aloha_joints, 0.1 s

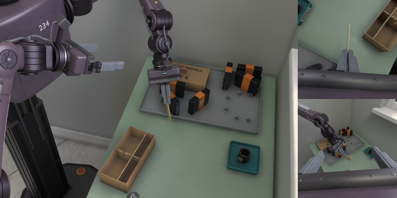R joints 61 26 -26 144 -84 -11 -72, 327 65 478, 29 86 -42, 96 -26 13, 110. L joints 80 100 -107 130 -38 -6 -117, 379 297 146, 39 -33 -86, -73 -68 -6, 2. Torso joints 846. Base. Camera 832 -454 1052, -40 57 -72, 82 58 0
[1.402, 1.743, -1.864, 2.265, -0.664, -0.107, -2.041, 0.02, 1.073, 0.458, -0.452, 2.515, -1.464, -0.192, -1.258, 1.00, 0.846, 0.000, 0.000, 0.000]

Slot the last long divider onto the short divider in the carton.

[1.380, 1.619, -1.843, 2.285, -0.682, -0.101, -2.052, 0.03, 1.073, 0.457, -0.452, 2.516, -1.464, -0.192, -1.258, 1.00, 0.846, 0.000, 0.000, 0.000]
